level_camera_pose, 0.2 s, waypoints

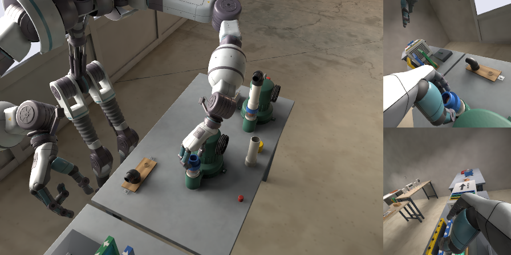R -288 706 448, 70 64 -31, -41 1 -91, 35, tips 21 20 153, 22 96 155, 9 55 93. L 21 955 803, 1 100 1, 72 -1 69, 50, tips 21 -23 153, 33 -93 154, 9 -93 155. Base. Camera 1125, 1 70 72, 100 -1 0
R428676362570564469459501409035t500500500i500500500m500500500 L505739451501600501572499569050t500500500i500500500m500500500 B500500500

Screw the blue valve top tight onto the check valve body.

R428677362570564469458501409035m500499500 L505739451500600500551500586051t500501500
